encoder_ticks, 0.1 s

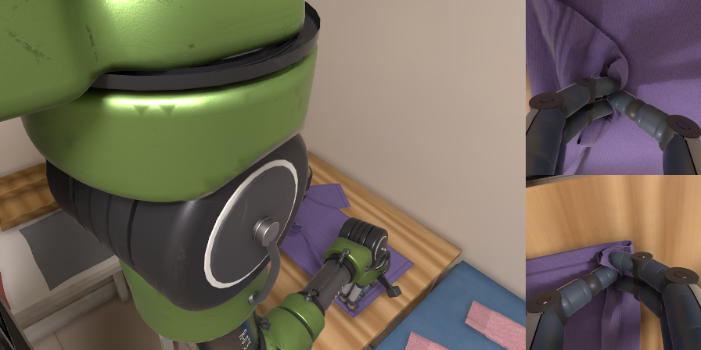R joints -11 5 86 -9 -60 -163, 529 -147 25, -13 1 -99, -99 7 13, 0, tips 0 -5 141, 12 5 144, -12 6 144. L joints -8 17 71 -8 -56 -166, 607 156 31, -13 -1 -99, 99 7 -13, 0, tips 0 5 141, 12 -5 144, -12 -6 144. Torso joints 716. Base. Camera -9 -394 819, 53 57 -63, 76 -65 5
1926,2103,3030,1942,1368,199,0,0,-5,141,12,5,144,-12,6,144,1957,2245,2855,1960,1405,164,0,0,5,141,12,-5,144,-12,-6,144,716,0,0,2048

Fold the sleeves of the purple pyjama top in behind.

1926,2105,3027,1942,1370,199,0,0,17,128,12,-13,134,-12,-13,134,1957,2250,2846,1959,1410,165,0,0,-17,127,12,13,135,-12,12,134,716,0,0,2048
